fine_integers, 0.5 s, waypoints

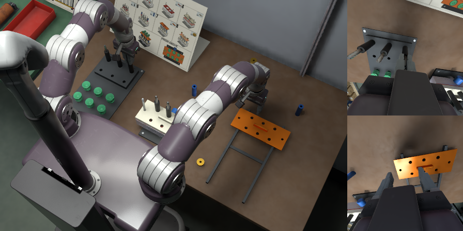R 565 -253 103, -1 0 -100, 1 -100 0, 70. L 508 267 108, 0 0 -100, 0 -100 0, 9. Base. Camera -250 -457 1573, 38 26 -89, 52 -85 -3
56528,-25311,10336,-31394,-174,80,6964,50801,26696,10786,31394,64,-73,886,0,0,0

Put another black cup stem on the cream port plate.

56545,-25294,10328,-31387,-174,79,6964,49045,23533,16926,31396,65,-52,0,-18,16,0
